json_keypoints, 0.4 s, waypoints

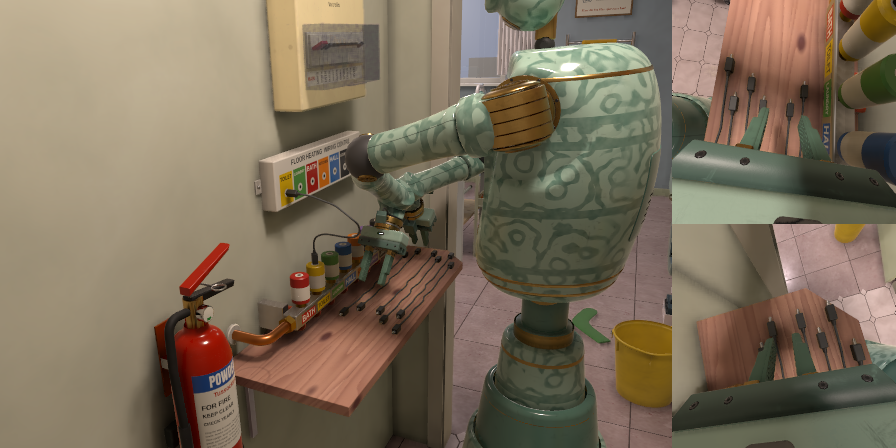R 386 -284 57, 0 -51 -86, -100 5 -3, 24. L 388 56 73, 8 56 -82, 99 -10 2, 42. Base. Camera -127 1197 615, 45 -84 -31, -89 -46 -4
{"right": {"points": [386.7, -222.8, 160.0, 408.2, -285.4, 57.6, 364.6, -283.3, 56.5]}, "left": {"points": [379.3, -11.6, 171.7, 419.2, 53.0, 73.7, 357.7, 59.4, 72.4]}, "base": [0.0, 0.0, 0.000]}

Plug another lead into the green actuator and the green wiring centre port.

{"right": {"points": [406.8, -229.1, 146.0, 427.3, -299.7, 48.7, 383.7, -299.2, 48.9]}, "left": {"points": [393.9, -10.5, 144.4, 427.3, 59.3, 47.7, 365.5, 61.2, 47.4]}}
